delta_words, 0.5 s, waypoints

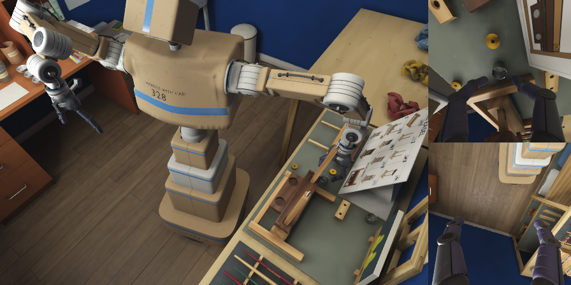R -498 698 645, 0 100 0, 94 0 -34, 126, tips 0 -74 146, 0 74 147. L 398 1024 615, -17 98 -12, 54 0 -84, 42, tips 0 30 146, 0 -29 147. Base. Camera 1100, -5 79 62, 100 6 0

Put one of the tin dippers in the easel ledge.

R right 0 L left 7 down 33 near 3 tipaway 0 close 10t500492500i500505500 B500500500
